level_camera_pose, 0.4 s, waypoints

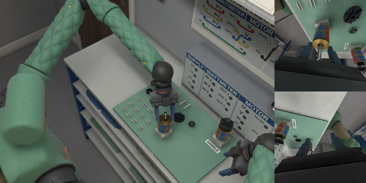R 310 1035 493, -42 89 17, -38 0 -93, 68. L 114 1106 738, 9 89 -44, 98 0 20, 53. Camera 1246, 0 78 62, 100 0 0
R578759373458589517462500407068 L529777435509589456598500520053

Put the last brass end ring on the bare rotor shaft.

L528777435509589456598500521068
